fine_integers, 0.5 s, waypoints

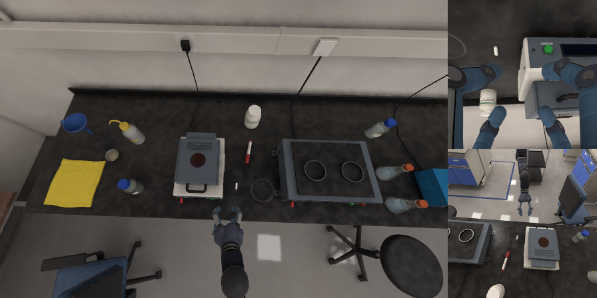R 246 -18 170, 62 -5 -78, 65 59 48, 63, tips 0 -40 147, 40 0 147, 0 39 147, -40 0 147. Base. Camera 255 -11 885, 36 -7 -93, -19 -98 0
24614,-1848,17046,11482,22188,3434,6313,0,-3980,14667,3964,2,14689,8,3933,14685,-3967,5,14679,0,0,0

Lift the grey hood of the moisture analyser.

28113,3049,16922,10275,20942,5645,4198,0,-2912,14616,2847,2,14641,8,2858,14635,-2927,6,14628,5,-3,-3
